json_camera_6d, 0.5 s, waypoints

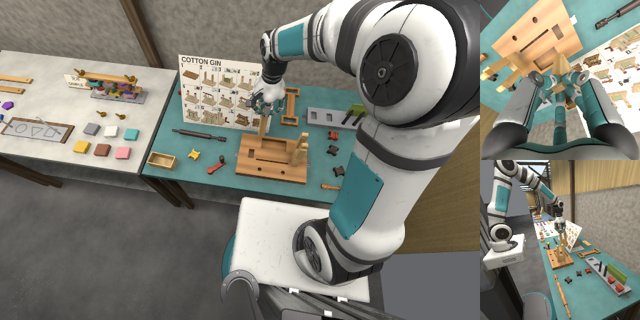R 92 -179 754, -1 43 90, 9 -90 43, 10, tips 0 -14 146, 16 -5 146, 7 10 146, -7 10 145, -17 -5 146. Base. Camera 1658, 0 -43 -90
{"arm": {"position": [0.092, -0.179, 0.754], "rotation": [-0.996, -0.087, 0.036, 0.094, -0.898, 0.430], "gripper": 0.010, "thumb": [0.000, -0.014, 0.146], "index": [0.016, -0.005, 0.146], "middle": [0.007, 0.010, 0.146], "ring": [-0.007, 0.010, 0.145], "little": [-0.017, -0.005, 0.146]}, "base": [0.000, 0.000, 0.000]}

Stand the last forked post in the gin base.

{"arm": {"position": [0.062, -0.127, 0.738], "rotation": [-0.990, -0.126, 0.058, 0.139, -0.892, 0.430], "gripper": 0.015, "thumb": [0.001, 0.013, 0.126], "index": [-0.019, 0.004, 0.119], "middle": [0.000, -0.019, 0.125], "ring": [-0.002, -0.014, 0.130], "little": [0.019, 0.001, 0.118]}, "base": [0.000, 0.000, 0.000]}
